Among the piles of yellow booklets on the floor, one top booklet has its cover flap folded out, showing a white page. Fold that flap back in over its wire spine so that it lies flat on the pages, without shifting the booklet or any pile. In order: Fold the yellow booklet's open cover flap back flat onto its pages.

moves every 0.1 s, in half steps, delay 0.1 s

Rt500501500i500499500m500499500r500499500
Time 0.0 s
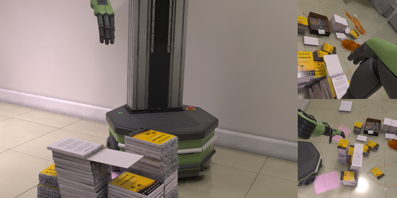C515 R468533577500600500530500404096t515488623i521606624m504606625r487607622e412433621

R497496499492498503500t500509501i500491501m500491500r500491500
R495494496478494507500t500512501i500487501m500488500r500488500
R497494495467492511500t500515501i500487501m500488500r500488500
R504496491466492517500t500513500i500488500m500488500r500488500
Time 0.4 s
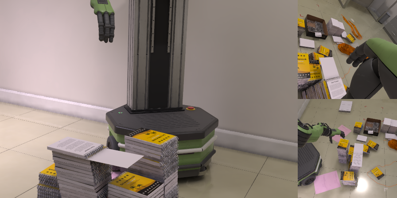C515 R467532576496599487533489406078t515501624i521592626m504595625r488595622e407447637

R513500483470494524500t500512500i500489500m500488500r500488500
R519504474474494530500t500513500i500490500m500488500r500488500
R524508466482496535500t500505500i500496500m500490500r500490500
R532510457490496537500t500503500i500495500m500495500r500495500
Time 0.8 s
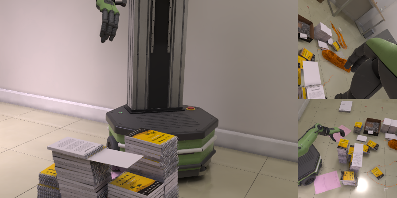C515 R470533569475591468540480411050t515515624i521580626m504578625r488578622e418483659

R539512445499492540500t500502500i500496500m500497500r500497500
R545512432510486543500t500508499i500494499m500498499
R547510424521482541500t500501500i500499500m500499500
R548510418528478537500t500500501
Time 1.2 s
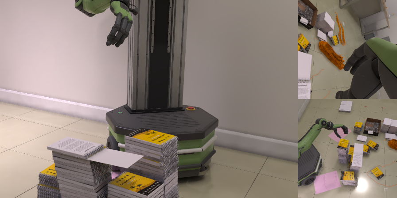C515 R479535555452584473552502415043t515518624i521576625m504577625r488577622e450510652

R547508417533474534500t500498500i500501500
R544506416537472529500
R541504415538472523500
R540504416539470521500
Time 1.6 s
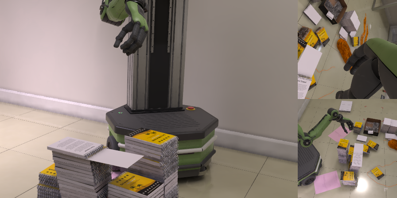C515 R487536538441579484564534431044t515517624i521576625m504577625r488577622e474512628

R539504419539468518500
R537502420539466513500
R534502427535468511500
R530502434530472507500
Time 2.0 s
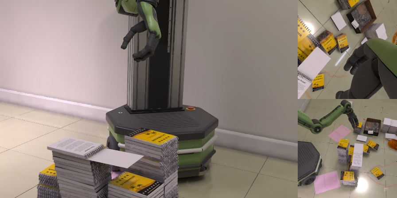C515 R494537522436576491572556460044t515517624i521576625m504577625r488577622e489500604

R525502442526474505500
R523500450524476504500
R521498458520476502500
R516498473514482500500
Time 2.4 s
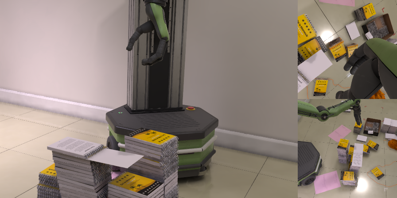C515 R497537513435576492575563480044t515517624i521576625m504577625r488577622e496481588

hold
hold
hold
hold
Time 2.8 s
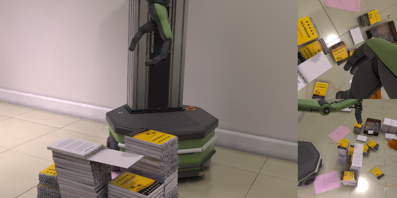C515 R498537512435576492576563485044t515517624i521576625m504577625r488577622e498476586

R500504500
R500510500e500512500
R500518500e500522500
R500528500e500532500
R500536500e500538500
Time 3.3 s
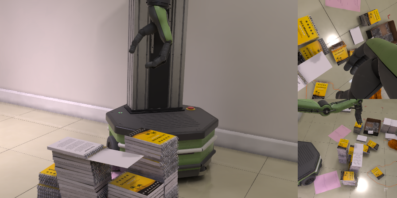C515 R498540512436576492576563484044t515517624i521576625m504577625r488577622e498480586

R500546500e500544500
R500554500e500546500
R500556500e500544500
R500550500e500544500
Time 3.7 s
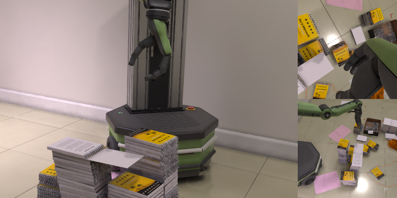C515 R498550512436576492576563484044t515517624i521576625m504577625r488577622e498489586

R500546500e500544500
R500546500e500544500
R500542500e500544500
R500542500e500544500
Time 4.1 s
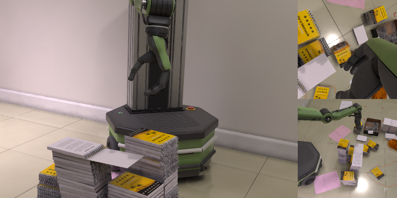C515 R498560512436576492576563484044t515517624i521576625m504577625r488577622e498498586

R500544500e500544500
R500544500e500544500
R502542499e500544500
R500544500e500546500
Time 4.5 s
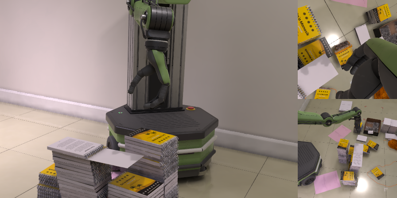C515 R498570512436576492576563484044t515517624i521576625m504577625r488577622e498508586

R501544502e500546500
R500544500e500542500
R500542500e500542500
R500542500e500542500
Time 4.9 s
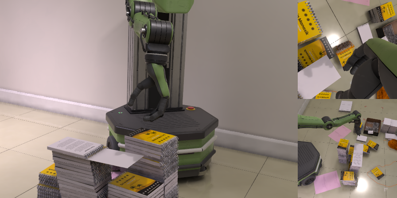C515 R498579512436576492576563484044t515517624i521576625m504577625r488577622e498517586

R500542500e500542500
R500542500e500542500
R500540500e500542500
R500538500e500542500
